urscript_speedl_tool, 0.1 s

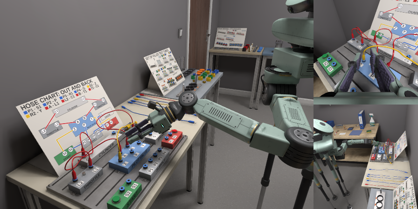R -103 438 706, -87 47 -18, -20 0 98, 24. Base. Camera 579, -1 40 92, 100 3 0

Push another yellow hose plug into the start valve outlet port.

speedl(in_tool([-0.026, 0.199, -0.064, 0.67, -0.60, -0.46]), a=5)
rq_move(204)
set_base([0.000, 0.000, 0.00])
